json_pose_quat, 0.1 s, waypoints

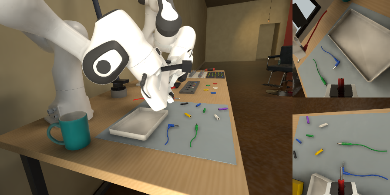R 484 -304 126, 34 48 -81, 32 -87 -38, 8. L 428 -178 133, -3 -70 -72, -74 50 -45, 8. Camera 685 -758 270, -52 81 -28, 85 52 -6
{"right": {"position": [0.484, -0.304, 0.126], "rotation": [0.228, -0.943, -0.121, -0.210], "gripper": 0.008}, "left": {"position": [0.428, -0.178, 0.133], "rotation": [0.165, 0.371, -0.849, 0.338], "gripper": 0.008}}

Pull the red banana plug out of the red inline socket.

{"right": {"position": [0.496, -0.398, 0.099], "rotation": [0.090, -0.963, -0.053, -0.250], "gripper": 0.000}, "left": {"position": [0.376, -0.227, 0.099], "rotation": [0.211, 0.518, -0.796, 0.231], "gripper": 0.000}}
